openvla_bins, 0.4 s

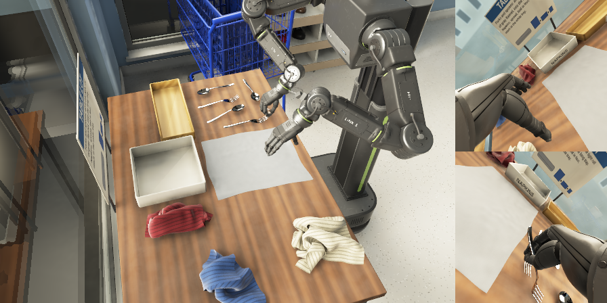R 172 -155 1539, 3 67 74, -97 20 -14, 0, tips 13 37 103, 18 45 105, 4 44 105, -10 46 102, -23 42 91. L 176 -19 1211, 4 67 74, 97 -21 14, 81, tips 13 10 103, 18 -89 104, 3 -90 105, -11 -90 102, -24 -88 86. Base. Camera 1906, -3 -67 -74

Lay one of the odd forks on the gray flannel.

129 172 89 127 126 127 0 128 128 128 128 128 128 128 128 128 128 128 128 128 130 128 128 128 128 128 128 128 255 128 128 128 128 128 128 128 128 128 128 128 128 128 128 128 128 128 128
